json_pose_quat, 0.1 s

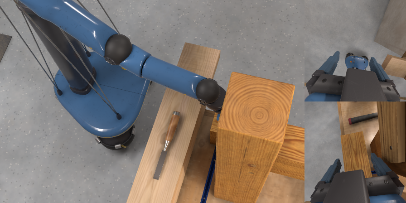R 819 -336 175, 57 -1 -82, -1 -100 0, 94. L 681 216 252, 6 -1 -100, 7 -100 1, 94. Camera 845 -907 1637, -22 35 -91, 95 30 -11
{"right": {"position": [0.819, -0.336, 0.175], "rotation": [0.003, 0.954, -0.002, 0.301], "gripper": 0.094}, "left": {"position": [0.681, 0.216, 0.252], "rotation": [0.006, 0.999, 0.034, 0.029], "gripper": 0.094}}

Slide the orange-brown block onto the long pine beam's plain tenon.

{"right": {"position": [0.819, -0.336, 0.172], "rotation": [0.003, 0.954, -0.003, 0.301]}}
